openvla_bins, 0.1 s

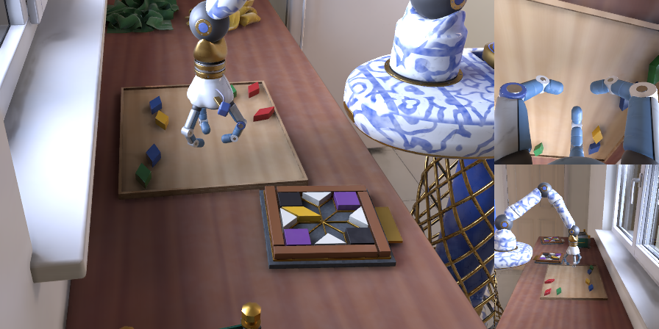R -75 -50 1208, -2 85 53, -98 -11 14, 45, tips 0 -30 132, 27 15 132, -26 16 132. Base. Camera 667, 3 -84 -54

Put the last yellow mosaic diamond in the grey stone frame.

115 120 141 128 116 121 80 128 128 128 128 128 128 128 128 128 128 128 128
